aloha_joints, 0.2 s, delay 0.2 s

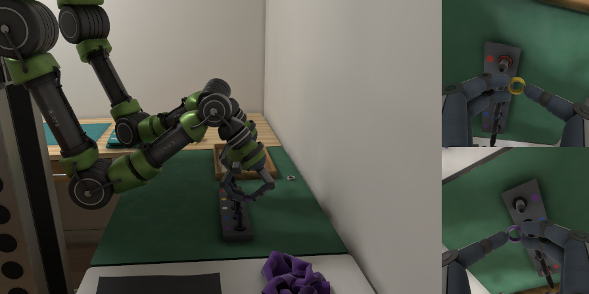R joints 1 11 116 -10 -88 -167, 554 -246 85, 0 0 -100, -96 29 0, 17, tips 0 -18 129, 12 16 131, -12 15 130. L joints -36 24 96 -26 -88 -145, 558 -72 86, 0 0 -100, 100 10 0, 17, tips 0 20 129, 12 -15 131, -12 -13 131. Torso joints 554. Base. Camera 465 -1064 509, 3 94 -33, 100 -4 -2
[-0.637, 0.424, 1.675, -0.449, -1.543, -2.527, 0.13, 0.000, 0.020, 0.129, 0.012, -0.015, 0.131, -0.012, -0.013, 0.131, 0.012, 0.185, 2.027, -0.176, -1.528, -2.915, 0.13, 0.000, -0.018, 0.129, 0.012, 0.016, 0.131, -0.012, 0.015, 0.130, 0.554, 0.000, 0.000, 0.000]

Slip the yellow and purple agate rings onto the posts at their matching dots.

[-0.707, 0.421, 1.665, -0.416, -1.511, -2.565, 0.01, 0.000, 0.016, 0.128, 0.012, -0.011, 0.129, -0.012, -0.011, 0.130, 0.068, 0.143, 2.069, -0.142, -1.523, -2.961, 0.02, 0.000, -0.016, 0.128, 0.012, 0.013, 0.129, -0.012, 0.013, 0.129, 0.554, 0.000, 0.000, 0.000]
